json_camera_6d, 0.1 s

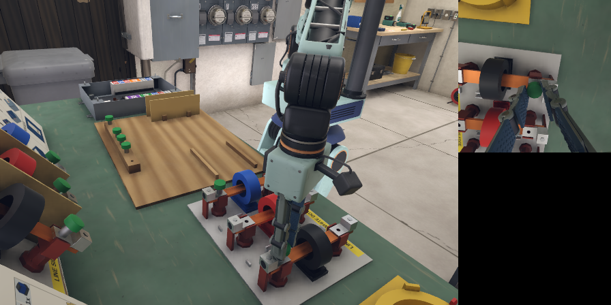R 95 152 536, -5 87 48, -59 36 -72, 25. Base. Camera 491, 5 -87 -48
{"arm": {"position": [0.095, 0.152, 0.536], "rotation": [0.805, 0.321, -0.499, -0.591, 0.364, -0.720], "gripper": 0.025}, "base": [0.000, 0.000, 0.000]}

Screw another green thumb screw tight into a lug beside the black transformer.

{"arm": {"position": [0.095, 0.152, 0.536], "rotation": [0.799, 0.325, -0.507, -0.600, 0.361, -0.714], "gripper": 0.000}, "base": [0.000, 0.000, 0.000]}
